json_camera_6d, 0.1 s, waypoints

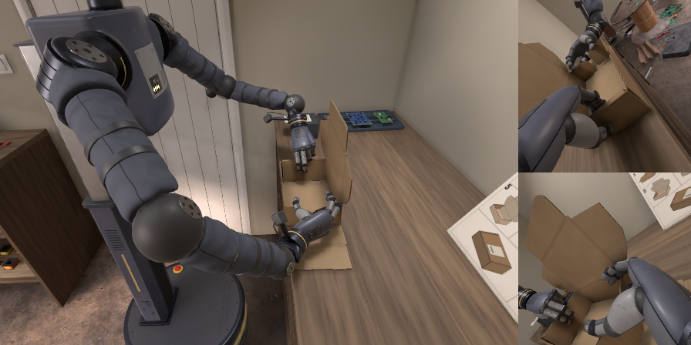R 147 74 778, 3 -49 87, 98 -15 -12, 70, tips 18 4 125, 24 88 126, 6 88 125, -10 40 66, -21 39 60. L 147 -19 989, 19 89 42, 1 -43 91, 14, tips 15 -43 123, 24 -72 124, 6 -72 124, -10 -43 57, -22 -41 51. Base. Camera 1439, -5 -83 -55
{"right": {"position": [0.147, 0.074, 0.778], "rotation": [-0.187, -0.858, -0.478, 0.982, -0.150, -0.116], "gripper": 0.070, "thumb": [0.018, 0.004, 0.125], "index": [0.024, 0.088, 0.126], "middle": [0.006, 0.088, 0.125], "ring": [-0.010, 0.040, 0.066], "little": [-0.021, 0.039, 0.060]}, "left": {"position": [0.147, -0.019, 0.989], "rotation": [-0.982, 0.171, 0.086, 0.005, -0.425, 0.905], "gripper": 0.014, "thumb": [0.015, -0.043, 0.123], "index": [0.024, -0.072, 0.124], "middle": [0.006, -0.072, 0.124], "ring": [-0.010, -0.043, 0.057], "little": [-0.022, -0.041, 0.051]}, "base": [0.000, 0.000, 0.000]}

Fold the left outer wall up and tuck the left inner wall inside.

{"right": {"position": [0.147, 0.076, 0.779], "rotation": [-0.192, -0.858, -0.477, 0.981, -0.153, -0.121], "gripper": 0.074, "thumb": [0.010, 0.000, 0.124], "index": [0.024, 0.089, 0.126], "middle": [0.006, 0.088, 0.125], "ring": [-0.010, 0.041, 0.066], "little": [-0.021, 0.039, 0.059]}, "left": {"position": [0.148, -0.017, 0.990], "rotation": [-0.982, 0.169, 0.079, -0.002, -0.428, 0.904], "gripper": 0.000, "thumb": [0.016, -0.066, 0.112], "index": [0.023, -0.065, 0.123], "middle": [0.006, -0.065, 0.122], "ring": [-0.010, -0.043, 0.056], "little": [-0.022, -0.041, 0.051]}, "base": [0.000, 0.000, 0.000]}
